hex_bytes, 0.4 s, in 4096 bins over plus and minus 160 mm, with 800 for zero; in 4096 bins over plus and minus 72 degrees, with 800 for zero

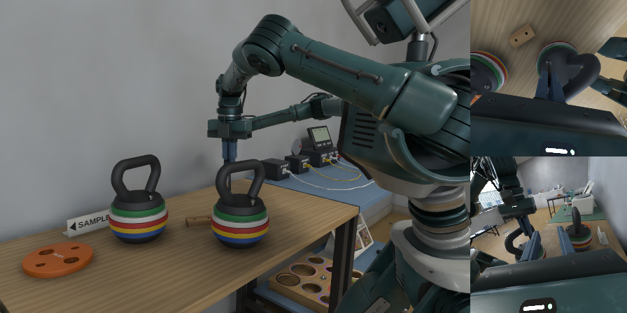R -45 148 1090, -36 1 -93, -93 0 36, 34. L -9 206 912, 2 100 -1, 93 -2 -37, 6. Base. Camera 412, 1 20 98, 100 -3 0

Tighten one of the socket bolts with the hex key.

800800800800800800B0D7FF7FD818800800800FFF800800800
